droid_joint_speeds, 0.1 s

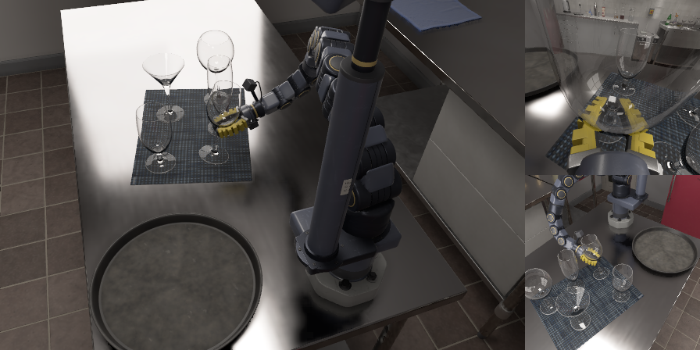R joints -6 25 15 19 54 28 28, 422 153 105, -11 96 -26, 99 11 -1, 10. Camera -426 373 846, 64 -26 -72, -33 -94 4

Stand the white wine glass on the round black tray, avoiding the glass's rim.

[0.00, -0.15, -0.09, 0.12, -0.08, -0.21, 0.10, 1.00]
